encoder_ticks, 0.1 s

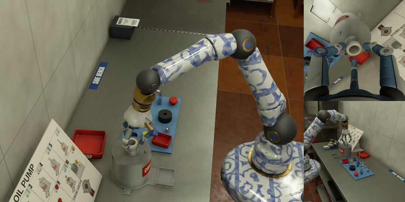R joints -149 -32 -116 91 -34 65 26, 557 123 180, 20 6 -98, 96 20 20, 50, tips 0 -33 147, 28 16 146, -29 16 147. Torso joints 537. Base. Camera 374 1039 1159, 10 -75 -65, -99 -15 2
354,1687,729,3084,1664,2786,2347,50,0,-33,147,28,16,146,-29,16,147,537,0,0,2048

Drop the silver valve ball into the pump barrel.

401,1702,767,3063,1686,2836,2274,50,0,-33,147,28,16,146,-29,16,147,537,0,0,2048
